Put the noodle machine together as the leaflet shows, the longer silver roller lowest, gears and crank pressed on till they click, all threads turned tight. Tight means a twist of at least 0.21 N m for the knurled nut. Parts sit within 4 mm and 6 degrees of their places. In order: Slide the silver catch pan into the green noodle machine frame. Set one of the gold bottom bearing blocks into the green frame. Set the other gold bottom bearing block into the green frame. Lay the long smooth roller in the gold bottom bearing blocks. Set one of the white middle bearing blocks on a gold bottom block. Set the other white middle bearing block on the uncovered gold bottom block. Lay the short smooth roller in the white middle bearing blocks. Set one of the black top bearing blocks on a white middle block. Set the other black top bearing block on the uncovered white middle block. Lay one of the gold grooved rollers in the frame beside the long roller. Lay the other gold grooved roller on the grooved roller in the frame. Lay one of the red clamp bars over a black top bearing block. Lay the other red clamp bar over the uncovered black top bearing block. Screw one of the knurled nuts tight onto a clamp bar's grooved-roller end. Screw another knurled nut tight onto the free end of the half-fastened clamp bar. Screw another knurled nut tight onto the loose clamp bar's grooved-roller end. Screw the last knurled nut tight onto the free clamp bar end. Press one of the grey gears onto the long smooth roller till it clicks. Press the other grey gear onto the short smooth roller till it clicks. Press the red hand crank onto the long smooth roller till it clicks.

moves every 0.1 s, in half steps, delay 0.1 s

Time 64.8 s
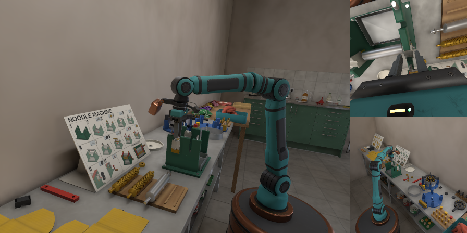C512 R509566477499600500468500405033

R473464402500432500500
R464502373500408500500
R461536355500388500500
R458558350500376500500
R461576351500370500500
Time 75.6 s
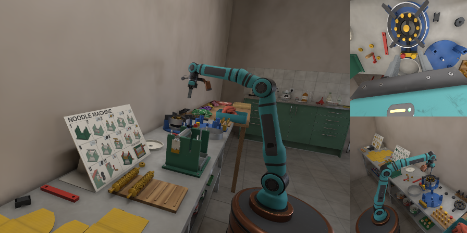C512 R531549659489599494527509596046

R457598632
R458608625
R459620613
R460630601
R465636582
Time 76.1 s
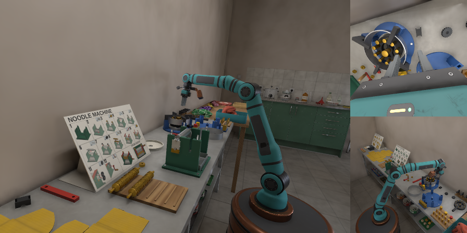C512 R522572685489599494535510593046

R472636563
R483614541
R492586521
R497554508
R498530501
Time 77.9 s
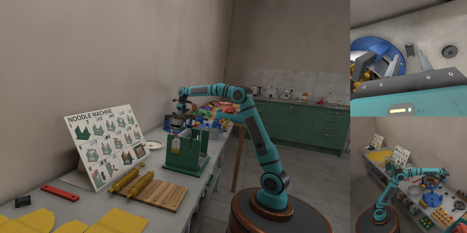C512 R518597694489599495535509593046

R504528494500504500500
R503544492
R502550495500504500500
R502546495
R501536497
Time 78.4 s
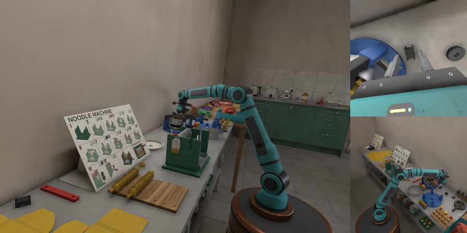C512 R518606693489599495537509592046

R501522497
hold
hold
R502498499502500499460
R502496499502500499460
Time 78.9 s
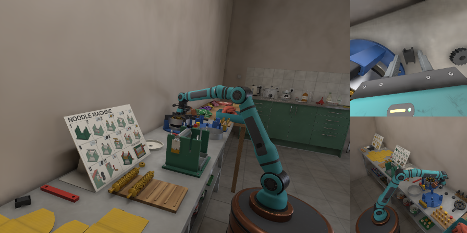C512 R518609693489599495537509592034

R501496497500500500466
hold
hold
hold
R505478496
R514458492
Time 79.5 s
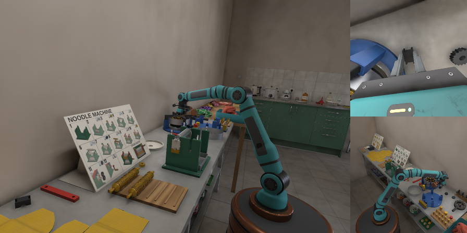C512 R518608693489599495537509592025

R537428481
R562408467
R587394454
R600390444
R602388438
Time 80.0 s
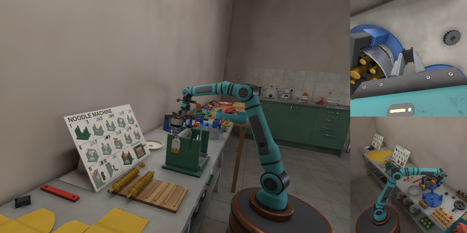C512 R530591687488599495537509592025

R596384436
R586378432
R579376427
R578386421
R582404419
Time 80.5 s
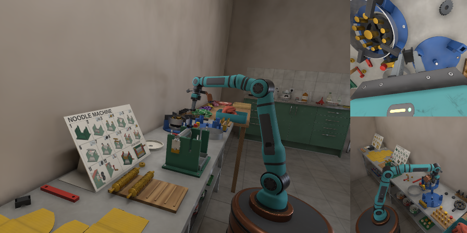C512 R548567673488599495537509592025

R574432431
R560458449
R537478470
hold
hold
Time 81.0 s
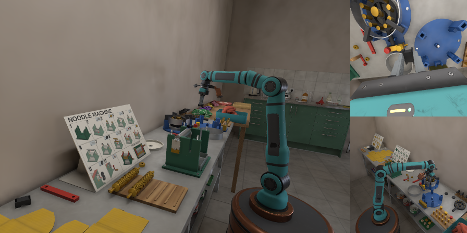C512 R559558664489599495537509592025

hold
hold
B500502500
B500507500
B501515500
B502524500
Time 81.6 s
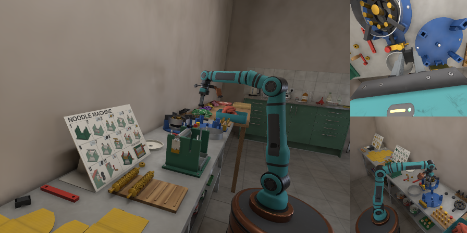C512 R559558661489599494537509592025

B502532500
B502540500
B502546500
B503552500
B503558500
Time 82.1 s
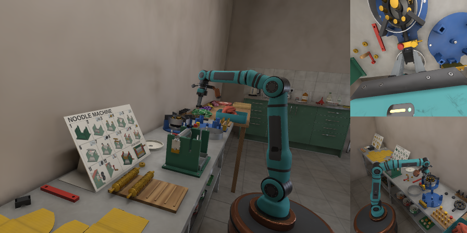C512 R551558640489599495537509592025

B504563500
B504566500
B504569500
B504571500
B504572500
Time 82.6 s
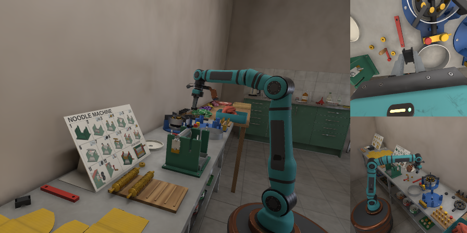C512 R538558607489599495537509592025

B504572500
B504571500
B504570500
B504567500
B503563500
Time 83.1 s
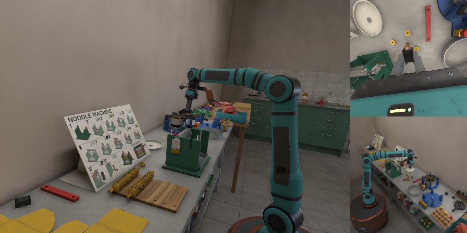C512 R524558572489599495537509592025

B503557500
B503552500
B503546500
B502540500
B502532501
